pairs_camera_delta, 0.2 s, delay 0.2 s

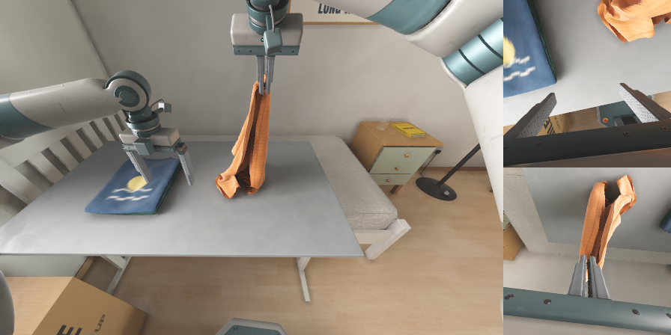R 36 -219 459, 5 25 97, -100 -6 7, 5. L -256 35 523, 0 76 65, 100 6 -7, 128. Base. Camera 571, 0 -76 -65

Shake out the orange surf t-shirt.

R: position x=+0 y=+0 z=+0 rotation rx=+0.1 ry=+0.0 rz=+0.0 grip=-2 | L: position x=+0 y=+0 z=+0 rotation rx=+0.0 ry=+0.0 rz=+0.1
